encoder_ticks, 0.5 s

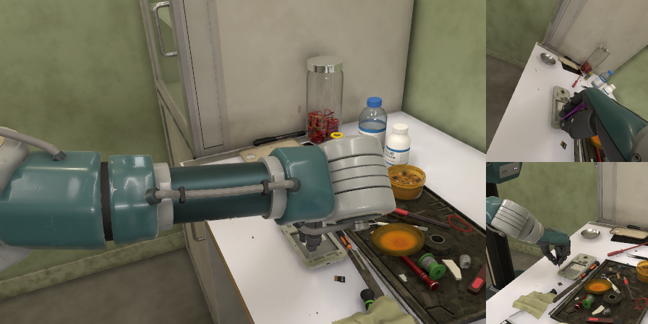R joints 81 54 -90 50 136 -73 -82, 614 -347 57, 1 14 -99, 38 92 13, 0, tips 15 39 124, 24 55 126, 6 51 124, -10 41 61, -21 40 55. Torso joints 579. Camera 398 -757 447, 26 83 -49, 94 -33 -8
2970,2668,1027,2622,3590,1218,1117,0,15,39,124,24,55,126,6,51,124,-10,41,61,-21,40,55,579

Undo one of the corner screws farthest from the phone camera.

3012,2801,949,2891,3476,1532,1494,0,15,42,123,24,53,125,6,50,124,-10,41,61,-21,40,56,584
